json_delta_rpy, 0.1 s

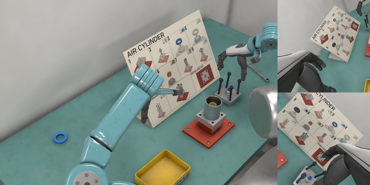R 601 -257 143, 0 0 -100, 97 26 0, 82, tips 15 -3 125, 24 94 126, 6 95 125. L 526 191 231, 0 0 -100, -96 28 0, 63, tips 15 -8 125, 21 -86 126, 4 -86 126. Base. Camera -159 618 1005, 64 -40 -66, -52 -85 0

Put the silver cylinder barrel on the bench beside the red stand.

{"right": {"position": {"x": -11.1, "y": 20.4, "z": 6.0}, "rotation": {"roll": 0.0, "pitch": -0.1, "yaw": 1.4}, "grip": 0.79, "index": {"index_x": -0.1, "index_y": -2.2, "index_z": 0.1}, "middle": {"middle_x": 0.0, "middle_y": -2.3, "middle_z": 0.0}}}
